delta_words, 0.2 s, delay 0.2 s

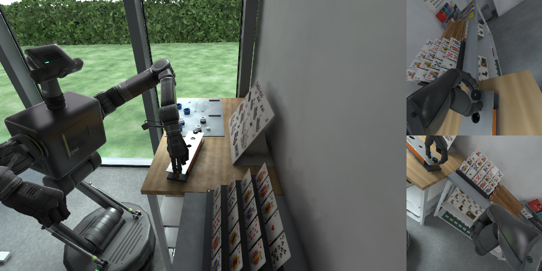R -400 487 350, 0 100 0, 100 0 0, 0, tips 21 44 80, 17 48 125, 6 43 74, -10 40 66, -22 39 59. L -129 585 653, 0 100 0, -31 0 95, 34, tips 16 -22 125, 24 -71 125, 7 -71 125, -10 -41 65, -21 -39 59. Base. Camera 654, -1 55 83, 100 3 0

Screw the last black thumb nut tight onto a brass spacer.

R right 0t500500500i500500500m500500500r500500500l500500500 L right 0 ccw 38 open 1t499500500i500499500m500500500r500501501l500500500 B500500500
